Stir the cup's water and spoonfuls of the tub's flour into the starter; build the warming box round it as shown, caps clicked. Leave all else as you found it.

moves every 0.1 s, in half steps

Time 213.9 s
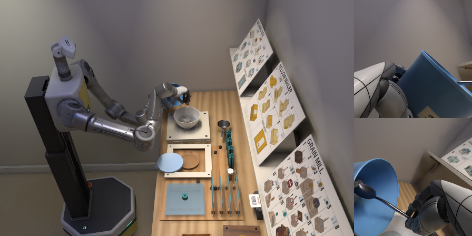C539 R490803670516597517572476565002t517542634i525560635m507560633r489557632e439777560 L463815696574540554512571431104t508514630i525378628m507379631r489382629e369842707

R533472454502500503500t494518493 Lt493473502
R534474453504500502500t494518493 Lt493473502
R534474453504502502500t494518493e497474470 Lt493473502
R534474453502502503500t494518493 Lt493473502
R533476454501500502500t494518493 Lt493473502r500508502
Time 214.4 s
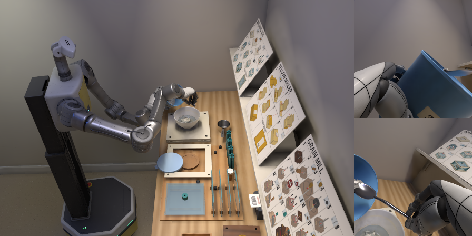C539 R501796656513597520573476564002t517542634i525560635m507560633r489557632e438770550 L463815696574540554512571431104t508514630i525378628m507379631r489382629e369842707

R533482454t494518493 Lt493473502
R525486463t494518493 Lt493473502
R509492483t494518493 Lt493473502
R500496497t494518493 Lt493473502
Rt494518493 Lt493473502
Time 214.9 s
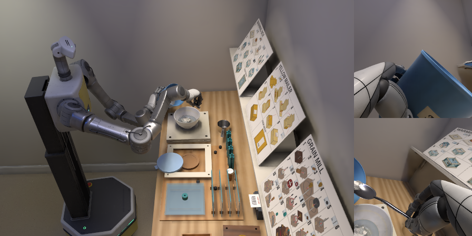C539 R507793648513597521573476564002t517542634i525560635m507560633r489557632e437767546 L463815696574540554512571431104t508514630i525378628m507379631r489382629e369842707

Rt494518493r500497499 Lt493473502
Rt494518493 Lt493473502
Rt494518493 Lt493473502
Rt494518493 Lt493473502i500517505
Rt494518493 Lt493473502
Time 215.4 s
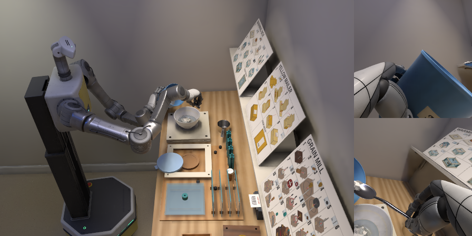C539 R507793648513597521573476564002t517542634i525560635m507560633r488557632e437767546 L463815696574540554512571431104t508514630i525378628m507379631r489382629e369842707

R499500498t494518493 Lt493473502
R511510484494500495500t494518493 Lt493473502m500513502
R521522468487500490500t494518493 Lt493473502
R525528463485500487500t494518493 Lt493473502
R523528467483500485500t494518493 Lt493473502
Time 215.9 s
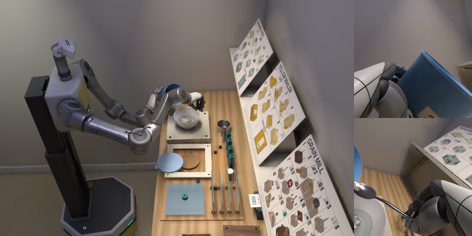C539 R511798643519597513571477566002t517542634i525560635m507560633r488557632e437768545 L463815696574540554512571431104t508514630i525378628m507379631r489382629e369842707

R511522484478500482500t494518493 Lt493473502
R497514502474500480500t494518493 Lt493473502
R487510513472500476500t494518493 Lt493473502
R485506517470502478500t494518493 Lt493473502
R485498517468504482500t494518493 Lt493473502
